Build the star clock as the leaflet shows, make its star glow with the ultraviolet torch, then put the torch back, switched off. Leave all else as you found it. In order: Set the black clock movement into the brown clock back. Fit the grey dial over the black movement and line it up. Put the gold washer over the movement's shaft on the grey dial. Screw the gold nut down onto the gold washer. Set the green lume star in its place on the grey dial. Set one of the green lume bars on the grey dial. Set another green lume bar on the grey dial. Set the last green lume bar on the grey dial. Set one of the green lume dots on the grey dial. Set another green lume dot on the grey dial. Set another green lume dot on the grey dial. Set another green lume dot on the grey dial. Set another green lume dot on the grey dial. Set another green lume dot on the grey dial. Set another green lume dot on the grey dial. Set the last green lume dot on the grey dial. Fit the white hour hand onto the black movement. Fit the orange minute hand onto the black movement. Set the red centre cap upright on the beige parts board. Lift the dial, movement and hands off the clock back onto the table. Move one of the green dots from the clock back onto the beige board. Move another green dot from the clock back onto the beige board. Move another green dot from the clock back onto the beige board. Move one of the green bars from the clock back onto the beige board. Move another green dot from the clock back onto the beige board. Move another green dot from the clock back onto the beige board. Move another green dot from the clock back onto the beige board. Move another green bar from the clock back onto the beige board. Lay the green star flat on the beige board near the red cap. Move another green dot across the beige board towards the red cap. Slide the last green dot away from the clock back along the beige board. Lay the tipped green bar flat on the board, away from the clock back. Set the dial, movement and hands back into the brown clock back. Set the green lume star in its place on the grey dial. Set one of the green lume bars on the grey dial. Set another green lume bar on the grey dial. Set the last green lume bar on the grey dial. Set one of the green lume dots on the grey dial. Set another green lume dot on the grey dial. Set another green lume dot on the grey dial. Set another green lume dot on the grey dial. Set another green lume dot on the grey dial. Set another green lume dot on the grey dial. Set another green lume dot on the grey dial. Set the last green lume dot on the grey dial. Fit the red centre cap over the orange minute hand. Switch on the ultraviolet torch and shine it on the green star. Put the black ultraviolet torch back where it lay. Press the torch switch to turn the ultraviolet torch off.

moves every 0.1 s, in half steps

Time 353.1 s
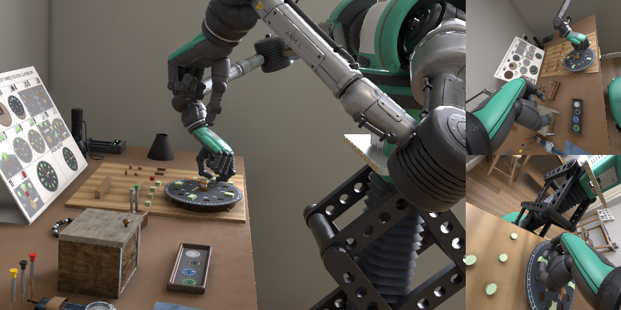C514 R500597549494599484594500465001t518534606i518557608m507544563r490542557l478541551e533517613 L493536447500600500559500419018t515476624i515431626m507457574r490460566l479461560e565532389

hold
R502502501501500498500
R502504501503502495500
R502504501
R500504500
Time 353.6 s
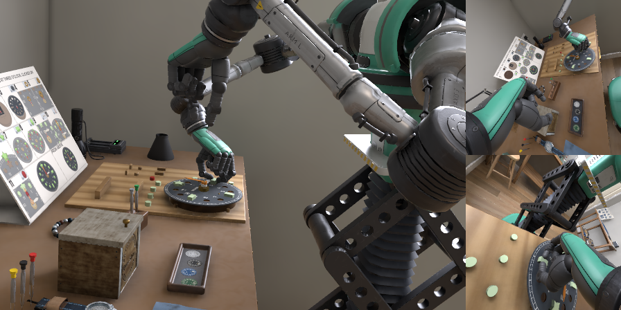C514 R500598549496599486593498464002t518534606i518557608m507545562r489543556l478542551e532518613 L493536447500600500559500419018t515476624i515431626m507457574r490460566l479461560e565532389

R500504500
R501504498
R500506500
R500506500
hold
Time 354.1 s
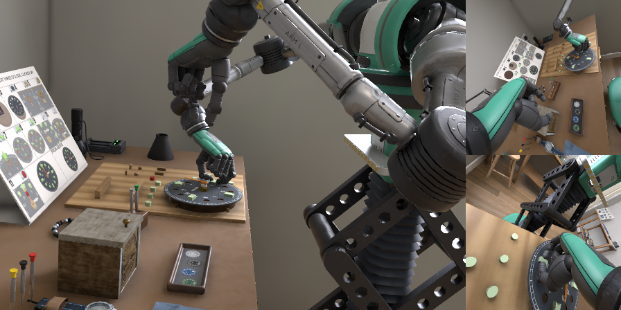C514 R500599549496599485593499464002t518534606i518557608m507545562r489543556l478542551e532518612 L493536447500600500559500419018t515476624i515431626m507457574r490460566l479461560e565532389

hold
Rt500505498i501495498
Rt500501500i500499500
R500502500t500499500i500501500
Rt500498500i500502500
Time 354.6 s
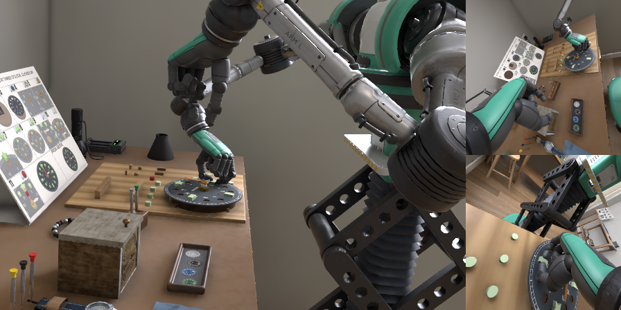C514 R500599549496599486593499464003t518533606i518557608m507545562r489543556l478542551e532518612 L493536447500600500559500419018t515476624i515431626m507457574r490460566l479461560e565532389

R500498500t500497500i500503500
R502494501t500497501i499503500
R500486500t500493501i499509500m500499504r500498502l500499501
R502478504t500496500i499507500m500499506r500498506l501498505
R514476523504504498500t500498499r500500505l500499503
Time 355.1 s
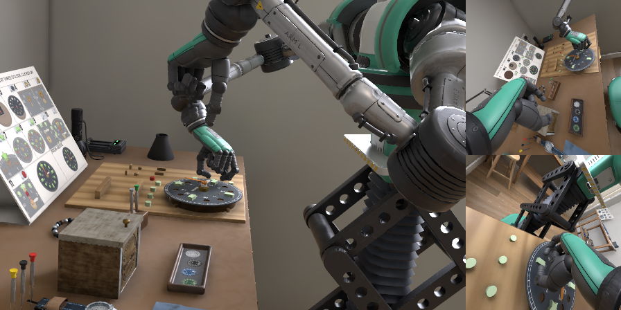C514 R501596549496599486593499464013t517527607i517566608m507544567r490541560l478540554e533517613 L493536447500600500559500419018t515476624i515431626m507457574r490460566l479461560e565532389

R528482546509510496500i500501500m500500506r500500503l501498505
R542506566515518495500t500501500m500500506r500500502l501499504
R548530574516522493500
R540540560514520492500r500500502e532494524
R523534535512514496500r500500502l500500502
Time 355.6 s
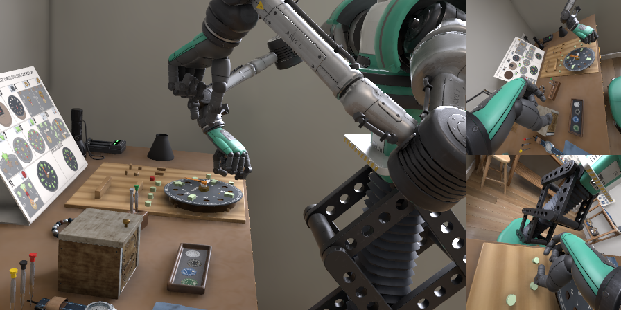C514 R511601565499600498586499450013t518528606i517567608m507544574r490541563l479539558e543515622 L493535447500600500559500419018t515476624i515431626m507457574r490460566l479461560e565532389

R509520515r500500502
R502508504503502499500r500500502
R500500500
Rr500499501
Rt500502500i500497500
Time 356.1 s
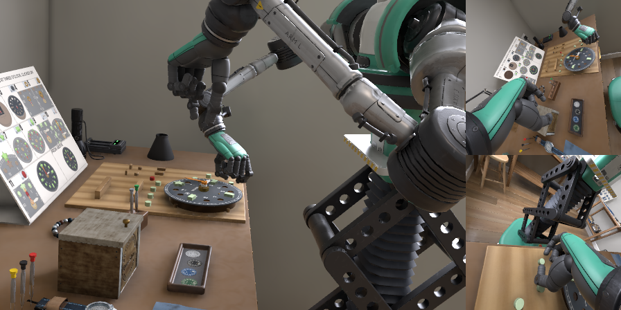C514 R511602567500600500586500448012t518528607i517567608m507544574r490540566l478539560e543515622 L493536447500600500559500419018t515476624i515431626m507457574r490460566l479461560e565532389

R500506500t500505500i500495500
R499514497
R499514497i501495500
R501508498i501495500
Rt500501500i501495500
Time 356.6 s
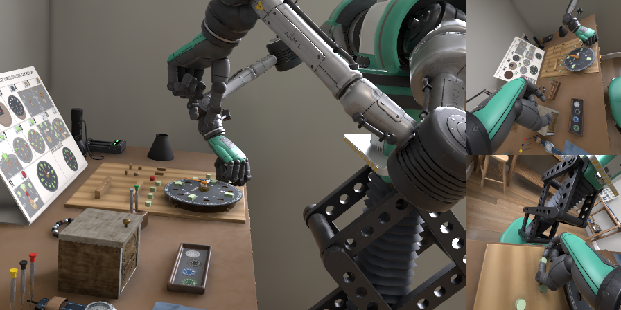C514 R511605566500600500586500448004t518533607i518559608m507544574r490540566l478539560e542516622 L493536447500600500559500419018t515476624i515431626m507457574r490460566l479461560e565532389

R500502500t500499500i500499500
Rt500501498i500498498r500500499l501500499
R500500500t501505497i501495497m500500497r500500497l501500497
R500496500t501508496i501492496
R500488496500502500500m500500497r500500497l501500497
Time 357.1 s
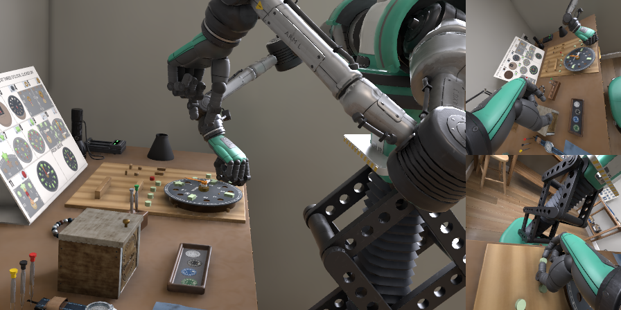C514 R511605566500600500586500448003t518533606i518558607m507544571r490540563l479539557e543516622 L492536447500600500559500419018t515476624i515431626m507457574r490460566l479461560e565532389

R499472478500506500500t501509497i502491496m500500497r500500497l501500497
R500458458500512500500t500506498i501493497m500500497
R497456432500518500500t500503499i501496498m500500497r500500497l500500498
R498466412498524499500i500496498m500500497r500501497l500500498
R497480402498528499500m500500497e470506477
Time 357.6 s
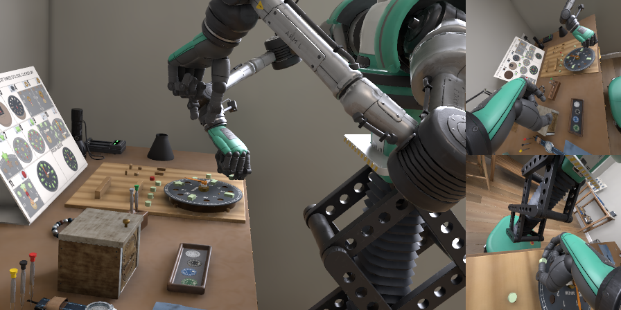C514 R511596550500600500577500436002t518533606i518558608m507544566r490540559l479539554e540515620 L493536447500600500559500419018t515476624i515431626m507457574r490460566l479461560e565532389

R498492405500528500500t500504498i501495497m500500497r500501498l500501498e467508473
R496506427500524500500t500505497i501494496m500500497r500501498e475512475
R500518455498518499500t500506497i501493496m500501498e486512484
R501516479t501507497i502492496r500501499l500501499e495508492
Rt500506497i501493496r500501499
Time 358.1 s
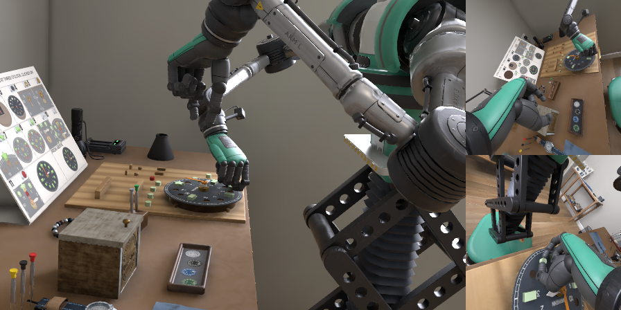C514 R510598537501600500566500425003t518534606i519558608m507545563r490541557l478541552e535518615 L493536447500600500559500419018t515476624i515431626m507457574r490460566l479461560e565532389

R500500500499500502500t500503499i501496498l500501499
R499500502r499502499
hold
R500502500499500502500t500503498r500501500
R501504498496500502500
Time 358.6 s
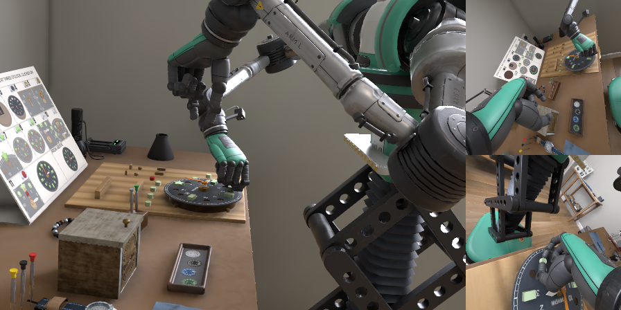C514 R510598537500600499566500425003t518534606i519558608m507545563r490543556l478542551e535518615 L493536447500600500559500419018t515476624i515431626m507457574r490460566l479461560e565531389

R503504499
R502502501t500504498i500495497
R500504500i501495497
R500506500
R500506500
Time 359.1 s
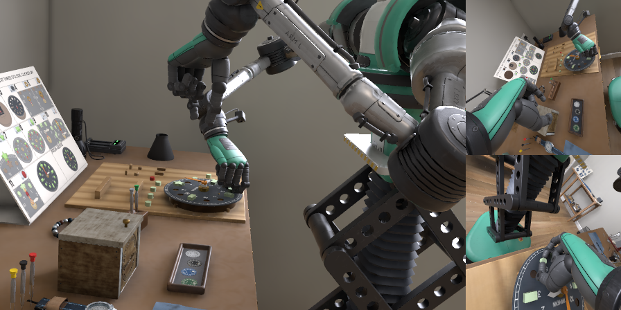C514 R510599536499600498566499425003t518534606i519558608m507545563r490543556l478542551e535518615 L493536447500600500559500419018t515476624i515431626m507457574r490460566l479461560e565531389

R500504500
hold
R500502500t501505498i501494497
Rt501506497i501493496
Rt501507497i501492496
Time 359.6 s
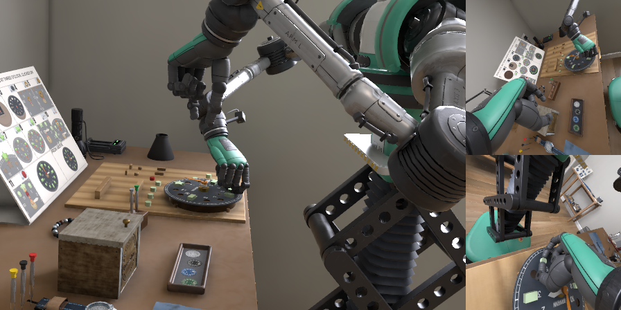C514 R510599536499600498566499425003t518534606i519558608m507545563r490543556l478542551e535519615 L493536447500600500559500419018t515476624i515431626m507457574r490460566l479461560e565531389

Rt501506498i501493497
Rt500502499i500498499
Rt500499500i500501500
R499500502t500498500i500502500
Rt500497500i500502500
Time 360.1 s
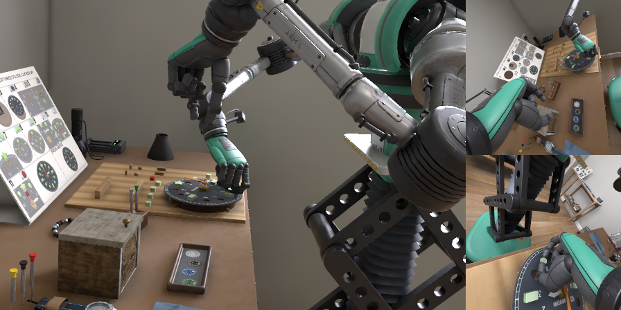C514 R510599537499600498566499425005t518532606i519559608m507545563r490543556l478542551e535519615 L493536447500600500559500419018t515476624i515431626m507457574r490460566l479461560e565531389

R500496500t500497500i500503500
R500492500t499495501i499507500m500499502r500499501l500499501
R500484500t500497500m500499505r500500503
R500478504i499504500m500498507r500499504l501498505
R491472525500498500500m500499507r500497505l501499504
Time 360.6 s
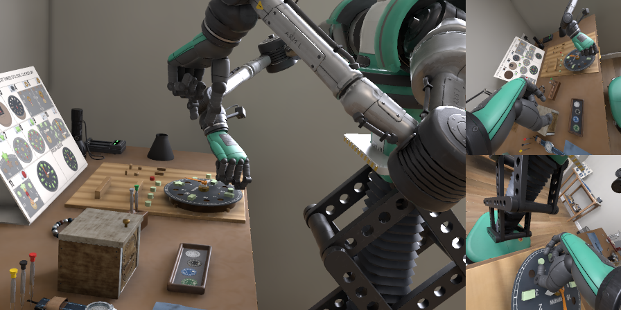C514 R510596537499600498566499425012t518528606i518566608m507543569r490542560l478540554e536517616 L493536447500600500559500419018t515476624i515431626m507457574r490460566l479461560e565531389

R482470552500494500500m500500506r500498506l501498504
R471486581500492500500l500500504
R464508600503490499500r500501503l500500504
R461526605504488498500r500500502l500500502e507494507
R463534597503488499500
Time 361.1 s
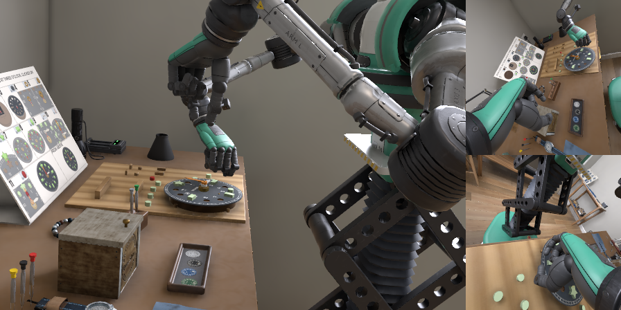C514 R502596560500600499572500431012t518528606i518566607m507544574r490540565l478539559e541515620 L493536447500600500559500419018t515476624i515431626m507457574r490460566l479461560e565531389

R472536572503490499500
R484534544503492499500m499500501l500500501
R493520519
R499508506
hold
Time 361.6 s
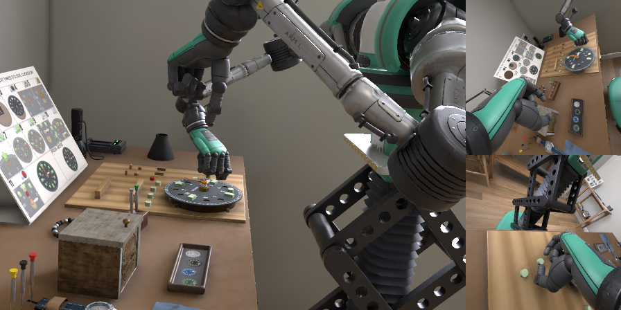C514 R498602569500600500575500434012t518528606i518566608m506544574r490540566l478539560e540516619 L493536447500600500559500419018t515476624i515431626m507457574r490460566l479461560e565531389

hold
R500508500t500503500i500498500
R502516501t499505500i500495500
R502514501
R500508500t500503500i501495500
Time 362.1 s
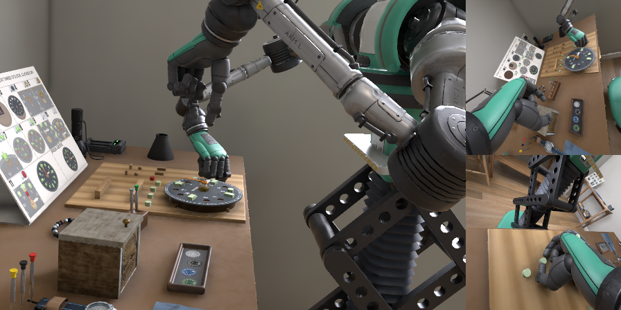C514 R499605569500600500575500434006t517532606i518562608m506543574r490540566l478539560e540517619 L493536447500600500559500419018t515476624i515431626m507457574r490460566l479461560e565531389

Ri500495500
Rt500501500i500495500
Rt500502500i500495500
Rt500499499i500499499
R500496500t501502498i501497498m500500498r500500499l501500498
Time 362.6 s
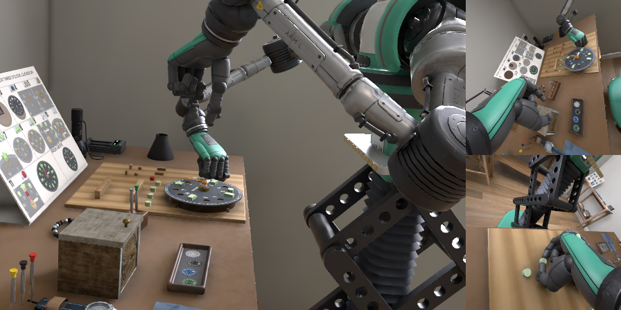C514 R499605569500600500575500434004t517532606i518558608m506543574r490540566l478539560e539517619 L493536447500600500559500419018t515476624i515431626m507457574r490460566l479461560e565531389

R499488497t501505497i501495496m501500497r500500497
R496460491t501506497l501501497
R489434479500498500500t500507498i501493497m500500497r500500497
R475420456t500503499i501495498m500500497r500500497l501500497e479474492
R464422436m500500497r500500497l500500498
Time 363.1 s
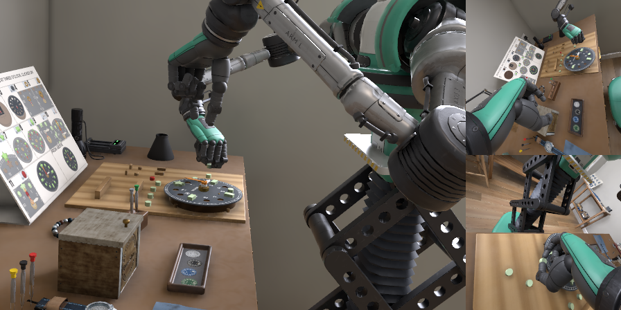C514 R495591562499600500576501435002t518534606i518558608m506544569r490540561l479539556e538514619 L493536447500600500559500419018t515476624i515431626m507457574r490460566l479461560e565531389

R454434418501498498500m500500497r500500497l500500498
R448452409m500500497r500500497l500500498
R447476404498496499500m500500497l500501498
R448500402m500500497r499501498l500501498e437510419
R455538413t500504498m500501498e447520415
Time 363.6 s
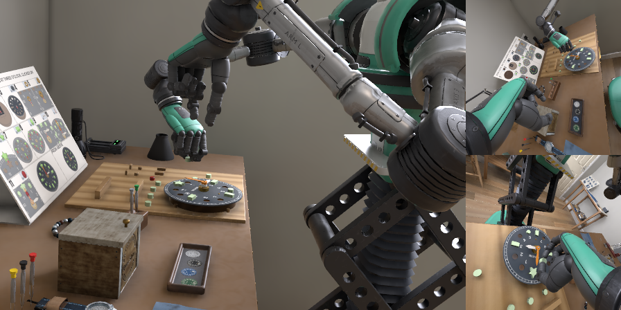C514 R482584538501600500577499436002t518534606i518558608m507544565r490541558l479540553e523514603 L493536447500600500559500419018t515476624i515431626m507457574r490460566l479461560e565532389

R462566432501498503500t500505498i501494497m500501498l500501499e461532419
R478572460t500506497i501493496r500501499l500501499e480534441
R491558485t501507497i502492496
R498534499t501508496i502491495r500501499l500501499
Rt501507497i502492496r500501499
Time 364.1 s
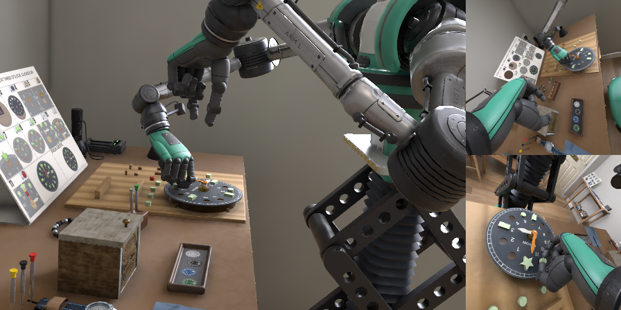C514 R478598531500600500578500437002t518534606i519558608m507545563r490542557l478542551e518521589 L493536447500600500559500419018t515476624i515431626m507457574r490460566l479461560e565531389

Rt500504498i500495497m500501499
Rt500503499i500496498
Rr500501500
R501502503496500502500m500499501
R501504503495500504500l501499500
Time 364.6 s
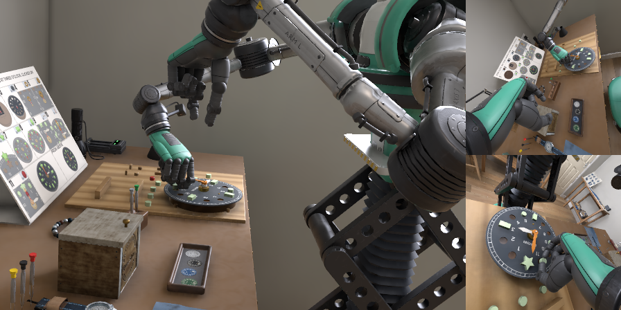C514 R478598531499600499578500437003t518534606i519558608m507545563r490543556l478542551e518521590 L492536447500600500559500419018t515476624i515431626m507457574r490460566l479461560e565532389

R501504503496500502500
R501504503
R500504500
R500504500
R500506500
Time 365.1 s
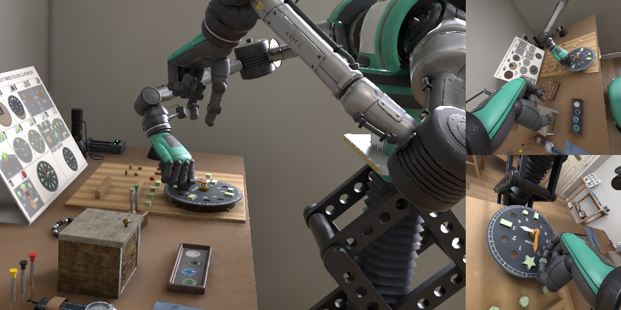C514 R478599531498600498578500437002t518534606i519558608m507544563r490543556l479541551e518522590 L493536447500600500559500419018t515476624i515431626m507457574r490460566l479461560e565532389

R500506500
hold
Rt501504498i501495497
Rt501505497i501494497
Rt501506497i501493496
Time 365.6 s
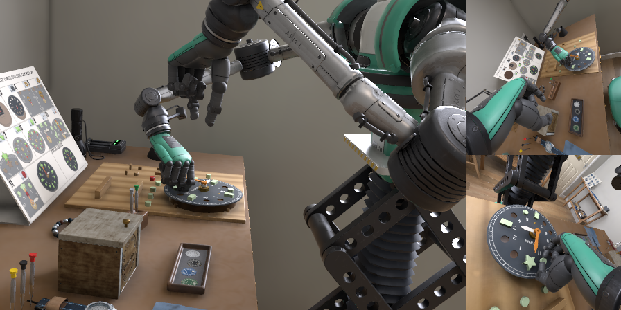C514 R478600531498600498578500437002t518534606i519558608m507544563r490543556l479541551e519522590 L493536447500600500559500419018t515476624i515431626m507457574r490460566l479461560e565532389

Rt501505497i501494497
Rt500502499i500498499
Rt499499500i500501500
R500500500t499498500
Rt500497500i500502500
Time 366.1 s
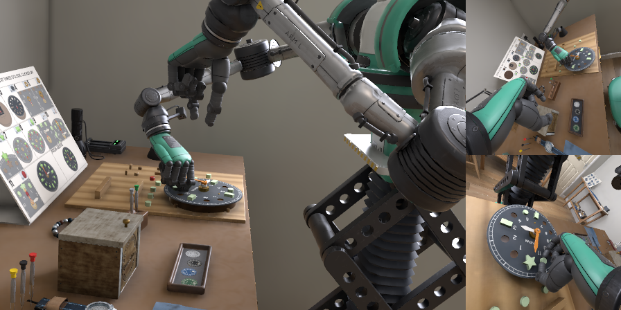C514 R478600531498600498578500437004t518532606i518559608m507544563r490543556l479541551e518522590 L493536447500600500559500419018t515476624i515431626m507457574r490460566l479461560e565532389

R502498501t500497500i500503500
R502492501t500495500i499507500m500500502r500499501l500499501
R500484500t500497500m500499506r500500503l501498503
R497480498500502500500m500500506r500499504l500498505
R483478482500510500500m500500506r500499503
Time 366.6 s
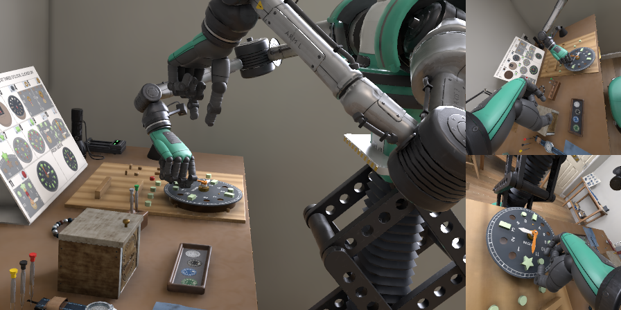C514 R477597531498600498577500436012t518528606i517566608m507544569r490542560l479539555e519521591 L493536447500600500559500419018t515476624i515431626m507457574r490460566l479461560e565532389

R464482464501522498500m500500505r500497504
R445504447502536497500r500498504l500500502
R440530442502546497500t499500500m500500503r500498503
R454538453501542498500r500500502l501500502
R471534470501532498500r500500502l501500502e497512467
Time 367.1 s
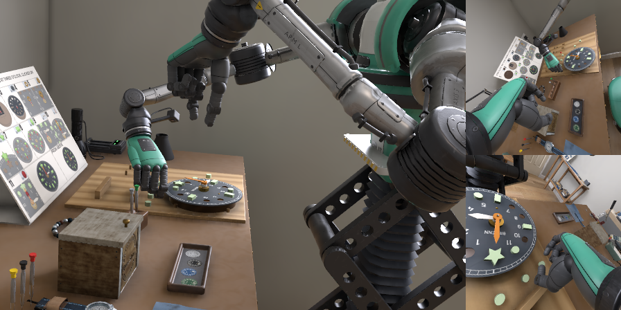C514 R465601519501600500553499415012t517528606i517566608m507544574r490539564l479539558e515524578 L492536447500600500559500419018t515476624i515431626m507457574r490460566l479461560e565532389

R487520487502518501500
Rr500501501
Rr500501501l500500501
hold
R500502500t500503500i500497500
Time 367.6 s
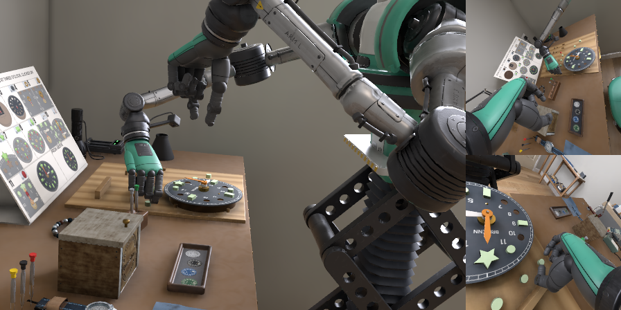C514 R464602518500600500548500412012t517528606i517566608m507544574r490540566l479539560e515524576 L493536447500600500559500419018t515476624i515431626m507457574r490460566l479461560e565532389

R499508502t500505500i500495500
R499514502
R500512500i500495500
R500508500i500495500
Rt500501500i500495500
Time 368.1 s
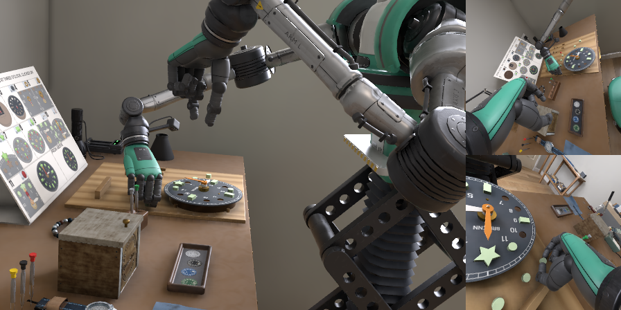C514 R464605518500600500548500412004t517533606i518559608m507544574r490540566l479539560e515526575 L493536447500600500559500419018t515476624i515431626m507457574r490460566l479461560e565532389

R500502500t500502500i500497500
Rt501501499i501498498m500500499r500500499l500500499
R500500500t501505497i501495496m500500497r500500497l500500497
R500496500t501508496i501492495l501500497
R504488500i501492496m500500497r500500497
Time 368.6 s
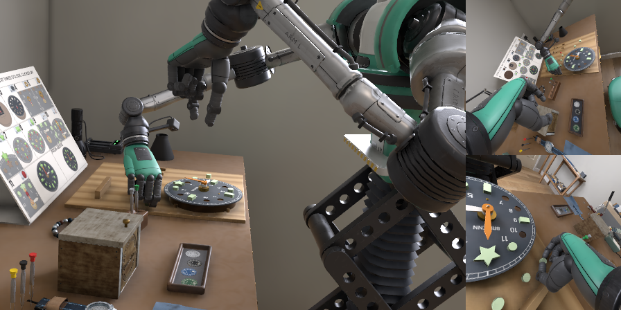C514 R464605518500600500548500412002t518534606i518558608m507544572r490540564l479539557e515526575 L492536447500600500559500419018t515476624i515431626m507457574r490460566l479461560e565532389

R521466501m500500497r500500497l501501497
R544448501500498500500t500504499i501494498m500500497
R574450501t500503499i501495498m500500497r500500497e518470584
R602464502498496499500t500504498i501494497m500500497r500500497l500500498e528474588
R615482500498496499500t500505497i501493496m500500497l500500498e533484579
